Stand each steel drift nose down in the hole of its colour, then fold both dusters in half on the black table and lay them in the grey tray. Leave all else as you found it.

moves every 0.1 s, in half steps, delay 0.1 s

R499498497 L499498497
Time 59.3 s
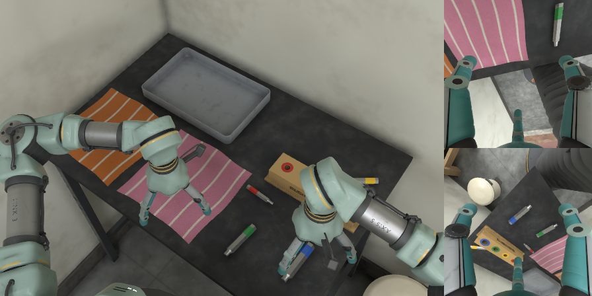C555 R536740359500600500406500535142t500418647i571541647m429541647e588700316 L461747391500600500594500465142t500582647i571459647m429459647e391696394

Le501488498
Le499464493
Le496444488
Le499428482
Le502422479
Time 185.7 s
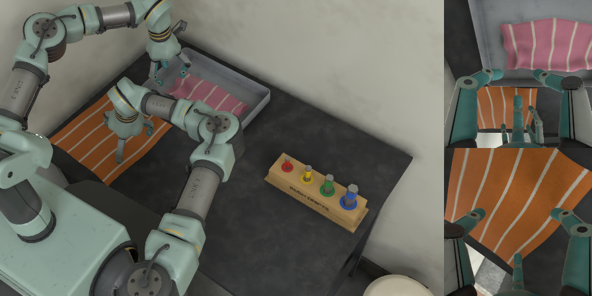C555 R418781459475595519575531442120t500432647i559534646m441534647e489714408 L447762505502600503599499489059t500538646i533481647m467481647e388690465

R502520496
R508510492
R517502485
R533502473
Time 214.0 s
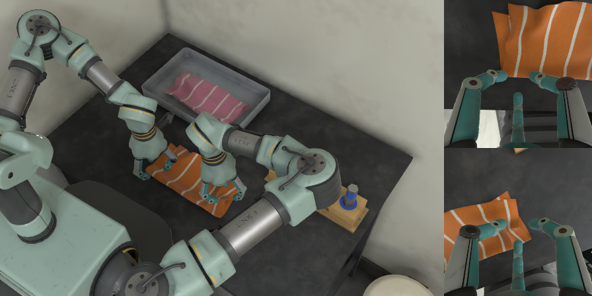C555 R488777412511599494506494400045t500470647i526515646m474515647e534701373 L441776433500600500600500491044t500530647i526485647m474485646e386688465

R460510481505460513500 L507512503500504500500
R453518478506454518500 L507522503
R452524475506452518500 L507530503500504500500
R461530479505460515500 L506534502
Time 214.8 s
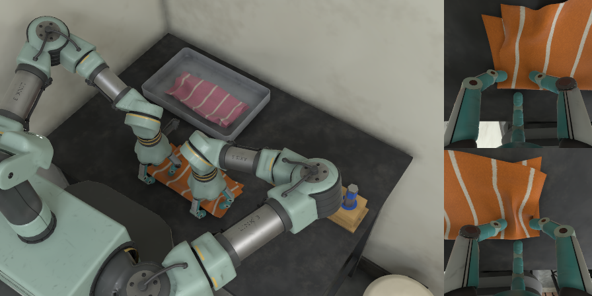C555 R478784408500600500540500408045t500470647i527515646m474515647e536708372 L443784434500600500599500489044t500530647i526485647m474485646e389694465

R499504497 L498504499
hold
hold
Rt500505500i496498501m505497500 Lt500495500i497502500m504502500
R498502499
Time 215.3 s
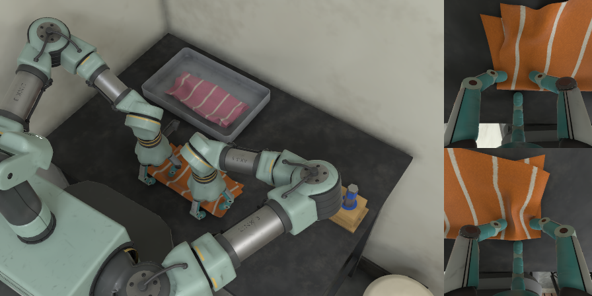C555 R478785408500600501540501408045t500470647i527515646m474515647e536708372 L443785434500600500599500489044t500530647i526485646m474485646e389694465

R498504499t500505500m505497500 Lt500495500m504502500
Rt500505500i500499500m505497500 Lt500495500i497502500m504502500
Rt500505500m505497500 L497504497500500500500t500495500i497502501m504502501
R497504497t500505500m505497500 Lt500494499m504502500
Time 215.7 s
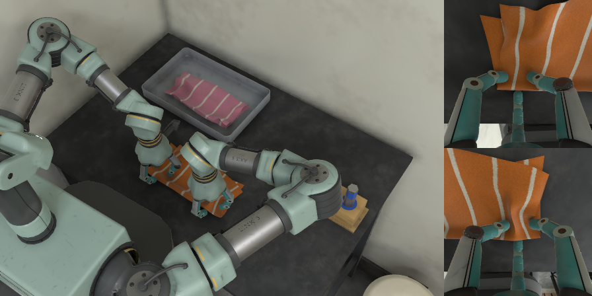C555 R478785408501600501540500408035t500476647i526515647m480512647e535708372 L443785434500600500599500489036t500526647i523486646m479488646e389694465

Rt500506500i500499500m505497500 Lt500499499i496503500m504503500
Rt500506500i500499500m505497500 Lm505503500
Rt500506499m505497499 L497502497t500502500i500501500m505503500
Rt500507499i500499500m505497499 Lm505503500
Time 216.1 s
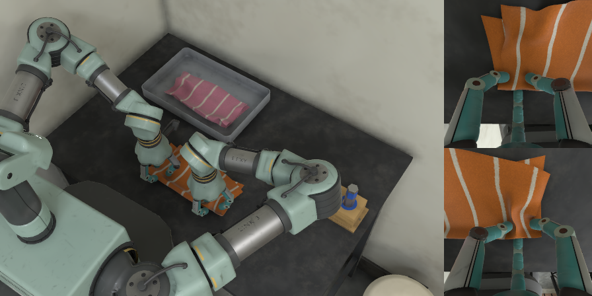C555 R478784408500600501540501408028t500482647i527516647m486508647e536708372 L443785434500600501599500489030t500524646i522487647m483491647e389694465

Rm505497499 Li500499500m506503499
Rt500505500m505497500 L499504497m506503499
Rt500506500 Lm506503499
Rt500501499i501500500m505497499 Li500499500
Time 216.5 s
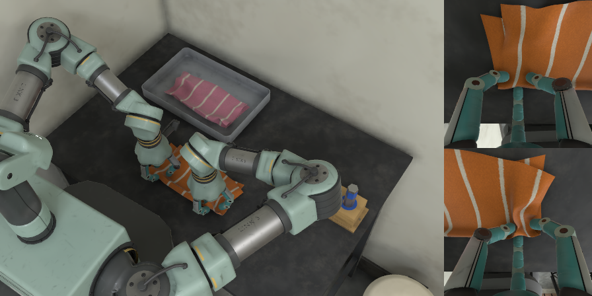C555 R478784408500600501540501408022t500486647i527516646m490506647e536708372 L443785434500600501599500489027t500524646i523487646m488493647e389694465

Rm506496499 Lt500499500i498500500m503502499
Rt500499499m506496499 Lt500493498i490504497m510506495
Rm506496499 Lt500487495i483508493m517509489
R501504498m507496499 L500502500t500485494i481510491m519511487
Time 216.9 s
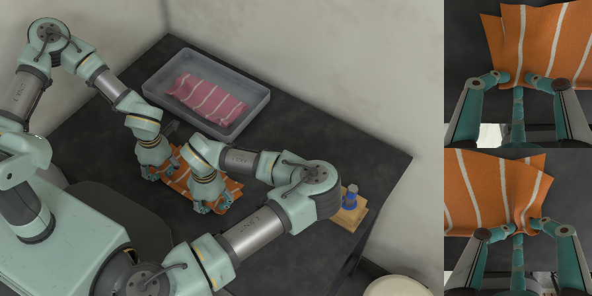C555 R478785408500600501540501408020t500486647i528515646m493504648e536708372 L443785434500600500599500489013t500519645i516491644m494497644e389694465

Rm506497498 Lt500488495m515508490
Rt500506497i493497498m509495494 L498500499m512507493
R502504501t500513494i486493495m516491488 L498502499t500490496
Rt500517491i481489492m520488484 L498504499i490505495m512506492
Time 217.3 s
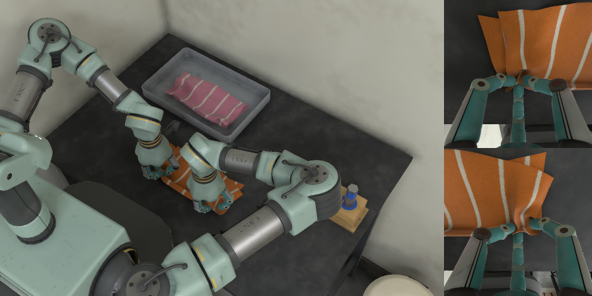C555 R478785408500600501540501408011t500487646i520511644m497503647e536708372 L443785434500600500599500489006t500516644i513494642m497500642e389695465

Ri485492494 Lm513506492
R502502496 Lt500490495i489505495
R503504497m518488486
hold
R503504497 Lt500489495
Rt500515493
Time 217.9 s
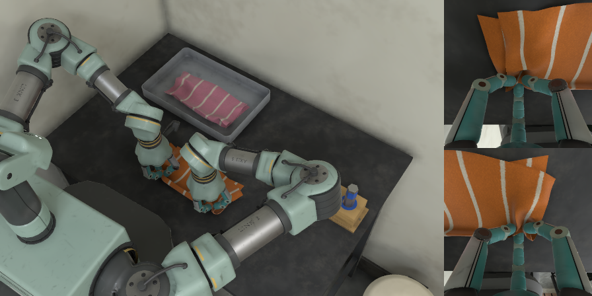C555 R478785408499600501540501408008t500488646i517511643m497503646e536709372 L443785434501600500599499489005t500516644i512494643m497500643e389695465

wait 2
R503502497m519488486 L496500500
R505498498496500498500 L497496501m514507491
R506486500t500515492 L498484504
R509472504 L502470505i489505494
R510456506499502497500t500516492 L505454509
R508446508499502497500 L507444509499502502500
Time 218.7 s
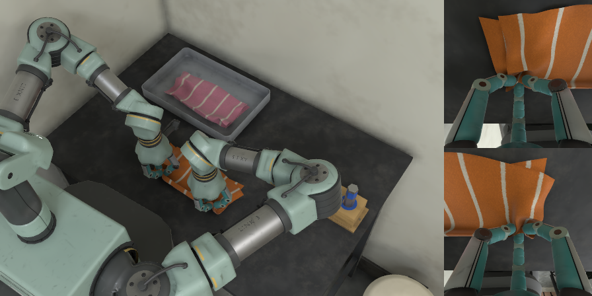C555 R478783409500600500540500409007t500487646i514510642m498503646e536706372 L443783435500600500599500489005t500516645i512495643m497501643e388693465

R507448509m519487486 L507448509
R505458509 L506456507
R504472506 Lt500489495m514506491
R502484501 L501484503
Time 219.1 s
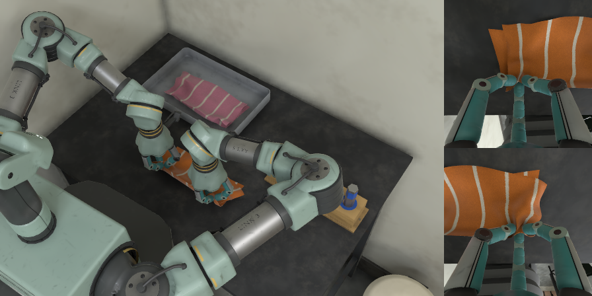C555 R479775411500600500540500408006t500487646i515510642m499503646e535701372 L445775436500600499599500488005t500516644i512495643m497501643e387688464

Rt500517492
Lt500489495i488505494
Ri492494496
Rt500517491m519486485 Lm515506491
R501496498 L498494499
R504488502 L501488503t500488494
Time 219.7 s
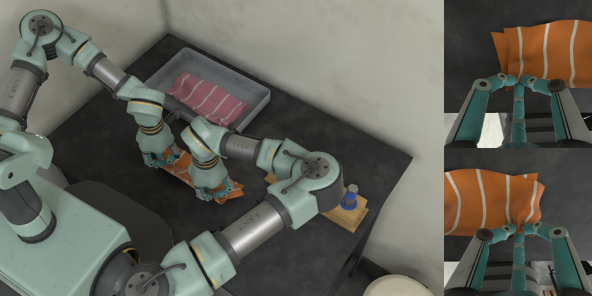C555 R480775411500600500540499408006t500488647i515510642m499504647e535701372 L445775436499600499599500488005t500516645i513495643m497501644e387688464

R508476508 L505476509i487505493m515507490
R515456517 L512458518
R520438526 L519438527503498499500
R525418539 L523418538
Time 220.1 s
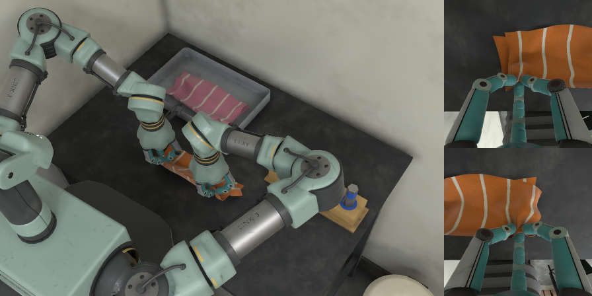C555 R481770413501600500540499408006t500488647i515510642m499503647e535698371 L447770438499600499599500488005t500516645i512495643m497501644e387685463

R527404550 L527402550
R522396566 L522396566
R517394579 L517394579
R507400596 L507398596
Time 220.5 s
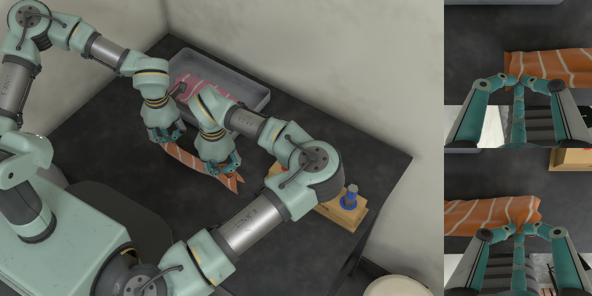C555 R485755422501600499540499408006t500488647i515510642m499503647e532688372 L451755448500600500599500489005t500516645i512495643m497501644e385677461

R499408610503500499500 L499406610
R491424624505500498500 L491422626
R487440635509500495500 L485440635
R483460645514500493500 L482458646
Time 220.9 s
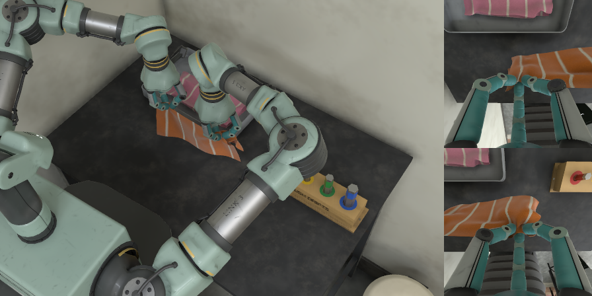C555 R485743441501600501540500408006t500488647i515510642m499503647e522681381 L450743466500600500599500489005t500516645i512495643m497501644e381672459

R481476650517498490500 L480474652
R483488654520498489500 L483486655503500499500
R491496652525498487500 L488492653508500497500
R507500648533498483500 L505496648517500490500
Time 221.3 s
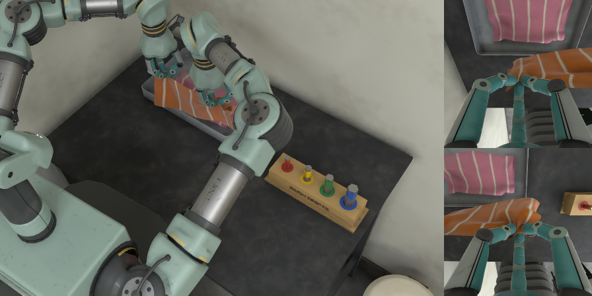C555 R482740468506599511541508409006t500488647i515510642m499503647e506681394 L448740493501600501599499489005t500515645i512495643m497501644e383674460

R527506642539498479500 L523502642527502483500
R549514631548500474500 L547508632539502473500
R566520621553500472500 L565518620546502467500
R573534606555500473500 L570530607550500464500
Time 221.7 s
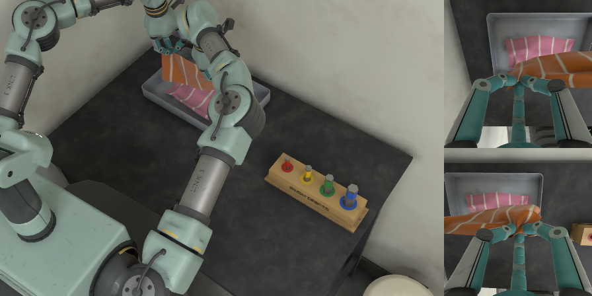C555 R487741487517594530542521412006t500488647i515510642m499503646e498686401 L453741512512598516599490487005t500515645i512495643m497501644e388681462

R570544592551500476500 L568540591544498467500
R555558566540500482500 L552554567535498473500
R537568541 L535564541523500481500
R513576510508500497500 L511574509507500494500
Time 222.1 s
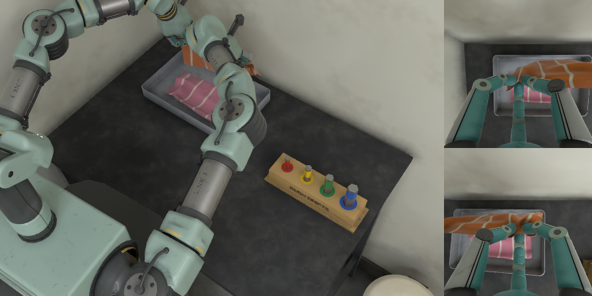C555 R497750501526582551546536419006t500488647i515509642m499503646e499695402 L463750526526590536596479485005t500515645i512495644m497501644e389690464

R494580484492500503500 L492576484494502504500
R477578462482498508500 L475576461484502513500
R466576447473498513500 L465574449477502519500
R460572440468500515500 L460572440472500521500
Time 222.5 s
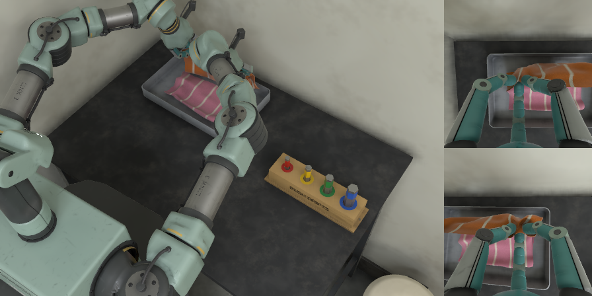C555 R495761497523586545545531416006t500488647i515510642m499503646e500701403 L460761522522593530597482485005t500515645i512495644m497501644e389695465

R459572437466500518500 L458570439468500524500
R458570439466502518500 L458568439468498524500
R461564443469502517500 L461564443471498523500
R467554449472502514500 L465556449474498520500
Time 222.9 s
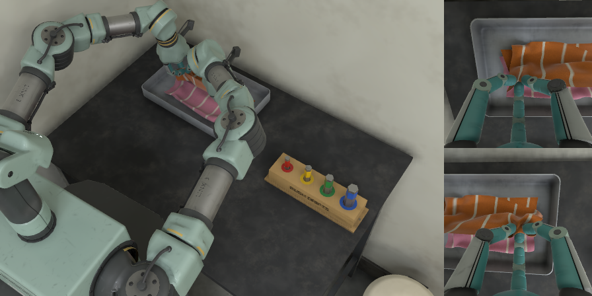C555 R487774487514595527542519411006t500488647i515510642m499503646e499705404 L453773512509599512599493488005t500515645i512495644m497501644e390699466

R473544456478502510500 L470544457478498517500
R481530468484500508500 L478530469485500511500
R486520477 L485518479490500509500
Rt500511494i495496498m510491491 Lt500492497i492502496m508502495
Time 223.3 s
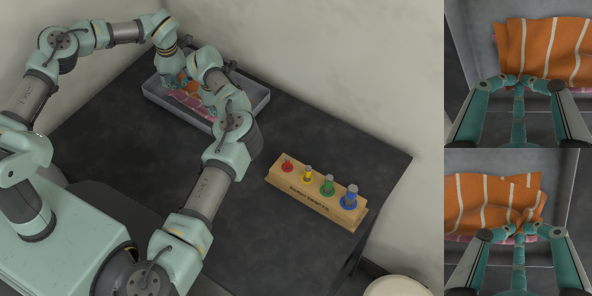C555 R484779483510598519541513410006t500488647i515510642m499503646e497708404 L449779508503600504599497489005t500516645i512495644m497501644e391702466

Rt500499498i500499502m494501498 Lt500501500i501497501m494494501
Rt500490500i505502504m482507500 Lt500507502i507494503m484489503
Rt500489500i505502504m480508501 Lt500508502i508494503m483488503
Rm484508501 Lm487492502
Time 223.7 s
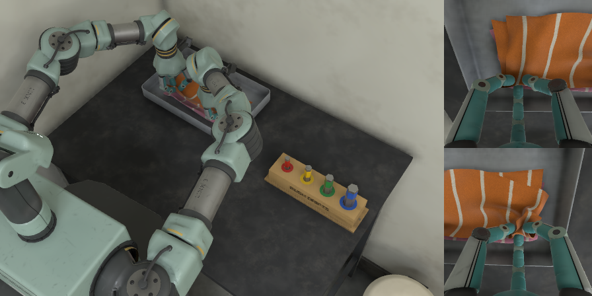C555 R484780482510598518541512410022t500480647i518511646m486508646e498709404 L449779508502600503599499489022t500521647i517490646m485492646e392702466

Ri502501501m493504501 Lt500502500i503498501m494497501
Rm498501500
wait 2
Rt500501500
hold
R503498493 L501496492
hold
